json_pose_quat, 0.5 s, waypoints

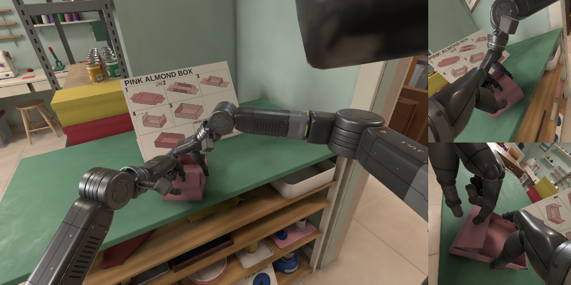R 645 -78 880, 6 7 -100, 69 71 10, 96, tips 4 -13 121, 22 115 120, 6 111 124, -10 114 118, -27 99 105. L 571 -28 914, 12 -41 -90, -63 67 -39, 11, tips 15 -27 125, 16 -63 125, 6 -43 74, -10 -40 66, -21 -40 59. Camera 117 113 1319, 74 -42 -52, -53 -85 -7
{"right": {"position": [0.645, -0.078, 0.880], "rotation": [0.015, 0.375, 0.926, 0.046], "gripper": 0.096, "thumb": [0.004, -0.013, 0.121], "index": [0.022, 0.115, 0.120], "middle": [0.006, 0.111, 0.124], "ring": [-0.010, 0.114, 0.118], "little": [-0.027, 0.099, 0.105]}, "left": {"position": [0.571, -0.028, 0.914], "rotation": [0.017, 0.341, -0.914, 0.220], "gripper": 0.011, "thumb": [0.015, -0.027, 0.125], "index": [0.016, -0.063, 0.125], "middle": [0.006, -0.043, 0.074], "ring": [-0.010, -0.040, 0.066], "little": [-0.021, -0.040, 0.059]}}

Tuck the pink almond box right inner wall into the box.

{"right": {"position": [0.643, -0.079, 0.873], "rotation": [0.013, 0.370, 0.928, 0.033], "thumb": [0.002, 0.019, 0.124], "index": [0.021, 0.085, 0.129], "middle": [0.006, 0.095, 0.126], "ring": [-0.011, 0.108, 0.120], "little": [-0.028, 0.100, 0.105]}, "left": {"position": [0.575, -0.039, 0.884], "rotation": [0.100, 0.393, -0.912, 0.064], "gripper": 0.013, "thumb": [0.015, -0.029, 0.125], "index": [0.015, -0.068, 0.126], "middle": [0.006, -0.044, 0.074], "ring": [-0.010, -0.040, 0.067], "little": [-0.021, -0.040, 0.060]}}
